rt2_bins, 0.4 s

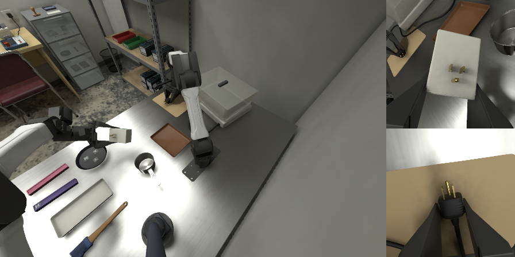R 457 -457 16, 4 20 -98, 100 7 6, 35. L 362 -102 123, -32 -79 -53, -47 62 -63, 55. Camera -110 -55 637, 41 -44 -80, -74 -68 0

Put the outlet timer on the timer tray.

0 128 128 130 128 129 127 171 128 128 128 128 129 128 103
